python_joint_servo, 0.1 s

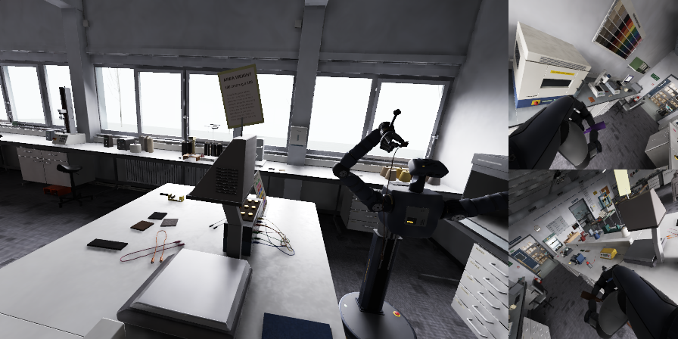R joints 160 55 -84 91 -98 104 -60, 405 -321 673, 82 43 -38, 43 -90 -10, 2, tips 18 34 106, 19 57 108, 6 44 64, -10 43 56, -22 42 51. L joints 150 58 -66 89 -106 112 -68, 389 373 672, 82 -44 -38, -43 -90 11, 1, tips 17 -35 106, 19 -56 108, 6 -45 62, -10 -43 56, -22 -42 51. Torso joints 722. Base. Camera 1389 -857 761, -96 -10 -25, -12 99 7
right.servo_j([2.793, 0.953, -1.462, 1.593, -1.711, 1.815, -1.043])
right.gripper.move(0.002)
right.move_thumb(0.018, 0.034, 0.106)
right.move_index(0.019, 0.057, 0.108)
right.move_middle(0.006, 0.044, 0.064)
right.move_ring(-0.010, 0.043, 0.056)
right.move_little(-0.022, 0.042, 0.051)
left.servo_j([2.609, 1.004, -1.151, 1.552, -1.841, 1.952, -1.191])
left.gripper.move(0.001)
left.move_thumb(0.017, -0.035, 0.106)
left.move_index(0.019, -0.056, 0.108)
left.move_middle(0.006, -0.045, 0.062)
left.move_ring(-0.010, -0.043, 0.056)
left.move_little(-0.022, -0.042, 0.051)
torso.move(0.722)
base.move(0.000, 0.000, 0.000)

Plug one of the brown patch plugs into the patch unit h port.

right.servo_j([2.795, 0.955, -1.461, 1.592, -1.710, 1.817, -1.047])
right.gripper.move(0.000)
right.move_thumb(0.018, 0.037, 0.105)
right.move_index(0.019, 0.052, 0.106)
right.move_little(-0.021, 0.042, 0.052)
left.servo_j([2.611, 1.002, -1.151, 1.554, -1.841, 1.954, -1.189])
left.gripper.move(0.000)
left.move_thumb(0.019, -0.043, 0.103)
left.move_index(0.020, -0.049, 0.103)
left.move_ring(-0.011, -0.044, 0.055)
left.move_little(-0.021, -0.041, 0.051)
base.move(0.024, -0.001, -0.118)
